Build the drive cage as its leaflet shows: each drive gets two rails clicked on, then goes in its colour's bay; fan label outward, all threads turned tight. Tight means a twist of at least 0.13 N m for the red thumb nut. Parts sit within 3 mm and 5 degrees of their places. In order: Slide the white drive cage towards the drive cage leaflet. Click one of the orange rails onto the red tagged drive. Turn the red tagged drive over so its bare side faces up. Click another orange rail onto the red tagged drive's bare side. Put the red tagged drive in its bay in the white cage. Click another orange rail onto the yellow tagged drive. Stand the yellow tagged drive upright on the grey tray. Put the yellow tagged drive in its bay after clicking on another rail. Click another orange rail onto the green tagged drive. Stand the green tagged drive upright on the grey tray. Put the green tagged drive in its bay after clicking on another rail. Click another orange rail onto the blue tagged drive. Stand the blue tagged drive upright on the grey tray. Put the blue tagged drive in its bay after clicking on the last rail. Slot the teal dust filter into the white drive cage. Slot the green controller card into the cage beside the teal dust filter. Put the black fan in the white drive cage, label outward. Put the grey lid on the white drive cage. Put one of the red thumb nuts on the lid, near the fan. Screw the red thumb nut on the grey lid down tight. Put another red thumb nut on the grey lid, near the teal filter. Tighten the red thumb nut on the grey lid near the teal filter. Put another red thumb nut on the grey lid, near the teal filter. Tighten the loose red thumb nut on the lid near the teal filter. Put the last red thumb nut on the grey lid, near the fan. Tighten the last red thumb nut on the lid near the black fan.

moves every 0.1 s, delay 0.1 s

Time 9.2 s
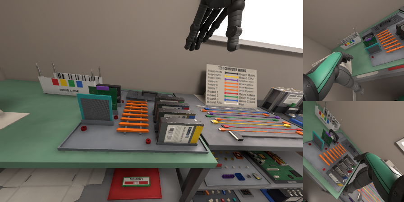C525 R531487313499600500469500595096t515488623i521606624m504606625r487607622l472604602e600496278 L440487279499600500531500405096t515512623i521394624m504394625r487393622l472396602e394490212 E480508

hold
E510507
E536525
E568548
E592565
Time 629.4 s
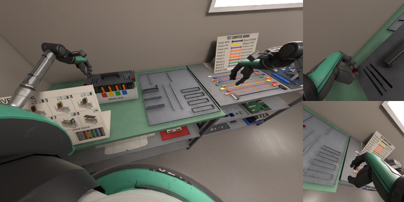C549 R611579356500600500503500600028t515525624i524568625m507568625r490540566l479539560e609561254 L400593393500600499491499400010t516465624i523440624m507440625r490457556l478458551e394561287 E517549

L500500501500548500500
L499500500500545499500
L499501500500542499500t499490497m500504499
L500501499500531500500t499495499i500502500m500502500
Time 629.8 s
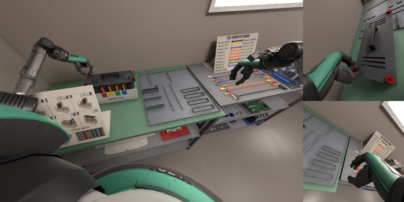C549 R611579356500600500503500600028t515525624i524568625m507568625r490540566l479539560e609561254 L400592393501600500429500429010t517465624i523440625m507440624r490457556l478458551e398556297 E517549

L501500499500515501500t499500500i500501500m500499500
Lt500501500i500499500
Lt500501500i500498500m500498500
L500500499500499500500t500502500i500497500m500498500
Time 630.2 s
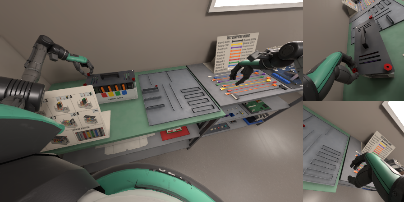C549 R611579356500600500503500600028t515525624i524568625m507568625r490540566l479539560e609561254 L400592393500600500416500446013t517467624i523440625m507439625r490457556l478458551e404550305 E517549

Lt500503500i500496500m500497500
L499500500t501503500i500498500m500496500
Lt500503500i500498500r500500501l500500501
Li500498500r500501502l500501504
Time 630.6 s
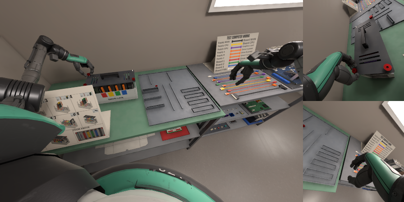C549 R611579356500600500503500600028t515525624i524568625m507568625r490540566l479539560e609561254 L400592393500600500416500445020t517470624i523436625m507435625r490457556l478458551e403550304 E517549

L500499501500489501500t499502500m500499500r500502506l501503504
L500497501500472501500t498502500i500498500r500501504l501501504
L501496500501462500500
L502496500501456500500r500500502l500500502e483519468
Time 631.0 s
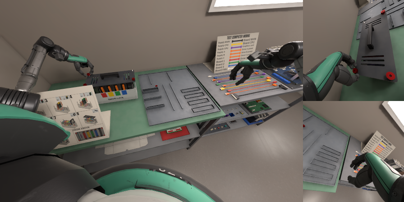C549 R611579356500600500503500600028t515525624i524568625m507568626r490540566l479539560e609561254 L400592393499600499434499425024t516472624i523434625m507434625r490459561l478460555e399554299 E517549

L502498500501450500500e493520475
L501499501501447499500r500500502l500500502
L501499501501446499500r500500502
L500501501501445500500l501500502
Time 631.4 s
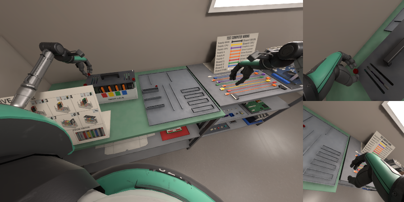C549 R611579356500600500503500600028t515525624i524568625m507568625r490540566l479539560e609561254 L400592394500600499504499400025t515473624i523434625m507434625r490459563l478460557e395562288 E517549

L499501500501443501500r500500502
L499500500500442500500
L499500500500442500500r500501501l500500501
L499501500500443501500
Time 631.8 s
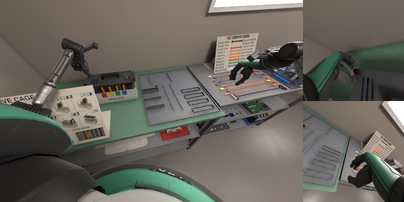C549 R611579356500600500503500600028t515525624i524568625m507568625r490540566l479539560e609561254 L399592394501600500578500437025t515473624i523434625m507434625r490459565l479461559e402566294 E517549

L500502500499443501500i500498500
L501500500499457500500t500498500i500499501m500501500
L502499499499480501500t501493499i500502500m500503499r500500498l500500498
Lt500499500i500499500m499500500r499500500l500501500
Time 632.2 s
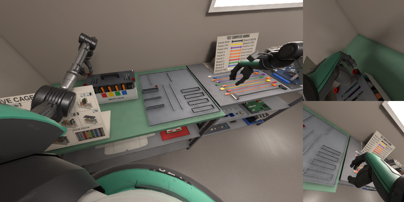C549 R611579356500600500503500600028t515525624i524568625m507568625r490540566l479539560e609561254 L399592394500600501600500498025t515473624i523432625m507434625r490460566l479461560e419562309 E517549

Lt500502500i500501500m500499500r500500501
Lm500498501l500500501
hold
hold
L501500501t500496500i500505500m500505500
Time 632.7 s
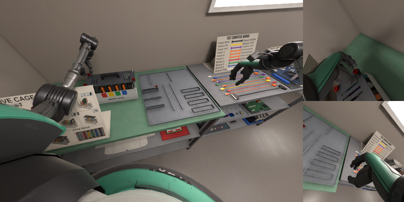C549 R611579356500600500503500600028t515525624i524568625m507568625r490540566l479539560e609561254 L399592394499600500600501503024t515473624i523434625m506434625r490460566l478461559e420561310 E517549

L501500501500500499500
L501500501t500496500i500505500m500505500
Lt500496500i500505500m500505500
L500500500500501500500i500505500m500505500
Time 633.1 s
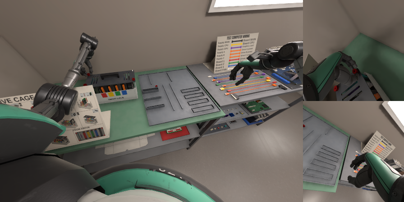C549 R611579356500600500503500600028t515525624i524568625m507568625r490540566l479539560e609561254 L400592394500600500600500503017t515470624i523438625m506438625r490460566l478461560e421561310 E517549

L500500500500502500500t500501500i500505500m500505500
L500499500500516500500i500506500m500500499
L501500500500537500500t500496499i500502499m500503498
L501500499500552500500t500490498i500502499m500505498r500500498l501500499
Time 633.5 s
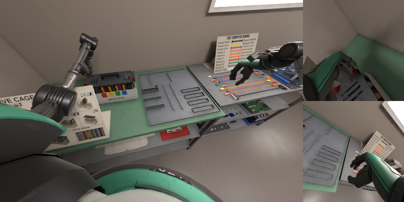C549 R611579356500600500503500600028t515525624i524568625m507568625r490540566l479539560e609561254 L400592394500600500600500493013t515470624i524443626m506441626r490460566l478461560e418562308 E517549

L501499498500557500500t501487497i499504498m500507498r500500497l501500497e456506461
L501498499500557500500t500487496i498506497m499507497
L501498499499557500500i498507497r500500497l501500497
L501498500500557499500r500500497l501500497
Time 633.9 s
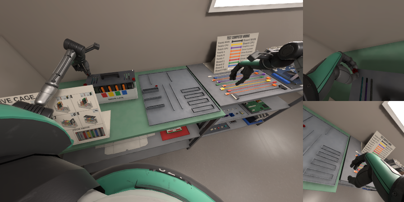C549 R611579356500600500503500600028t515525624i524568625m507568625r490540566l479539560e609561254 L400593394500600499563500423010t517467624i524443626m506441626r491460564l479461557e401566293 E517549

L501498500500555499500t499490497
L501498500500554499500r500500497l500500498
L500498500500554499500t499489497r499500497l500500498
L499498500500551499500t499494498i500503499m500504498r500500499l500500499
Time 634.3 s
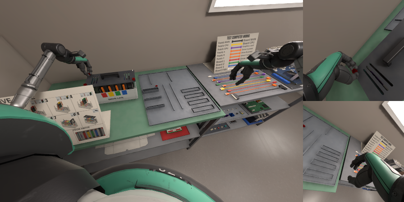C549 R611579356500600500503500600028t515525624i524568625m507568625r490540566l479539560e609561254 L400593393499600499484498401009t516467624i523444625m505442625r491460560l479461554e395561288 E517549

L499499500500546499500t500499500i500499500m500501500r500500501l500500501
L499500500500542499500t500501500m500499500
L500499500500530500500i500498500m500497500
Lt499501500i500498500m500497500r500500501
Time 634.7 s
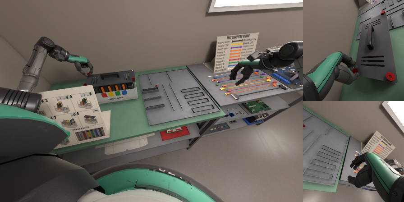C549 R611579356500600500503500600028t515525624i524568625m507568625r490540566l479539560e609561254 L400593394500600500424500436012t517468625i524442625m505442625r491460560l479461554e402553301 E517549

L499500500500491500500t499501499i500497500m500496500
L499499500500472500500t498504499i500493500m500494500r500500502l500500502
L500497499500462500500t498505499
L502497499500455500500t498503500i500495500m501497500r500500502e483520466
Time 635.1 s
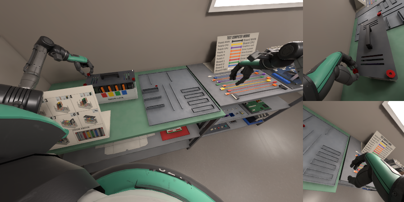C549 R611579356500600500503500600028t515525624i524568625m507568626r490540566l479539560e609561254 L400592394500600500424500435017t517471624i524440625m505438625r491460561l479461555e400555299 E517549

L502499500501449500500t499500500m501499500r500500502l500500502e493522474
L502500500501447500500
L500500500501446500500r499500502l500500502
L499500501501445500500l500500502
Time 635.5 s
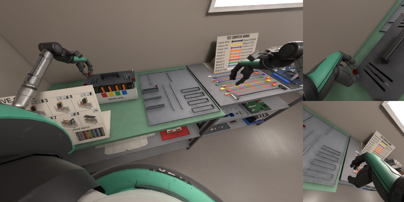C549 R611579356500600500503500600028t515525624i524568625m507568625r490540566l479539560e609561254 L400592394500600499485499401025t515474624i524434625m506434625r491461564l479461557e396563288 E517549

L499500501500443500500m500501500r500499502
L499500501500442500500t500497500i500504500m500504500r500499501
L499500501500442500500
L500501501499442500500t500497500i500504500m500505500
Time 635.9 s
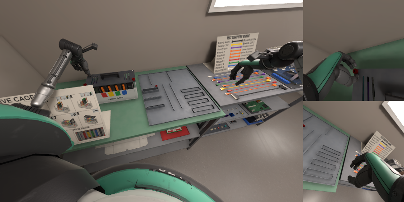C549 R611579356500600500503500600028t515525624i524568625m507568625r490540566l479539560e609561254 L400592394501600500571499430023t515473624i524435625m506435625r490460566l478461559e403566294 E517549

L500501500499443501500t500497500i500504500m500505500
L501501500499460501500i500504500m500505500
Lt500502500i500504500m500505500
L501499499499514501500i500504500m500500499
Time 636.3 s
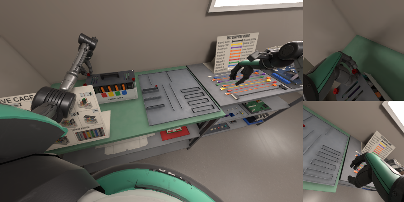C549 R611579356500600500503500600028t515525624i524568625m507568625r490540566l479539560e609561254 L399592394501600501600499498015t515470624i524440625m506440626r490460566l478461559e420562309 E517549

L501499499499539501500i500504500m500500499
L501499499499553500500i500505500
L501499499499557500500t500497500i500501500m500503500
L502499499499557500500t501492499i499503499m500505499r500500498l501500498
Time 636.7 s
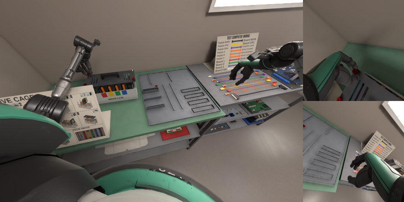C549 R611579356500600500503500600028t515525624i524568625m507568625r490540566l479539560e609561254 L400593394500600500589500454016t515472624i524443626m507440625r490460566l478461560e410567300 E517549

L502499499500557500500t501487497i498505497m499507497r500500497
L502499499500557499500l501500497
L502498499500555499500r500500497
L501498500500554499500i499506498r500500497l501500498
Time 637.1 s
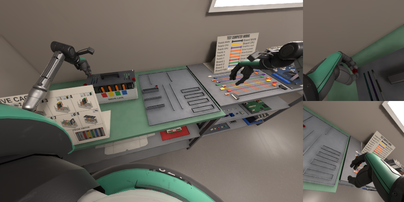C549 R611579356500600500503500600028t515525624i524568625m507568625r490540566l479539560e609561254 L400593393499600499523499403010t515467623i523443625m506442625r490460563l479461557e398565288 E517549

L500498500499554499500l501500498
L500498500500551499500i499505498r500500497l500500498
L499499500500545499500l500500498
L499500500500541499500
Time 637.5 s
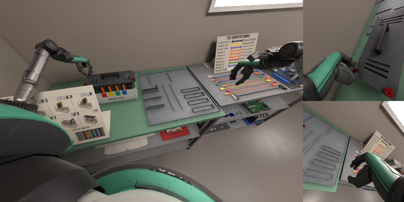C549 R611579356500600500503500600028t515525624i524568625m507568625r490540566l479539560e609561254 L400593393499600499454499411010t515468624i524444625m506442625r490460561l479461555e398559294 E517549

L500499499500529500500t499490497m500505498r500499498l500499498
L501499499500512500500
Lt499491498i499504499m500504499r500499498l500499498
Lt499492498m501503499r499499498
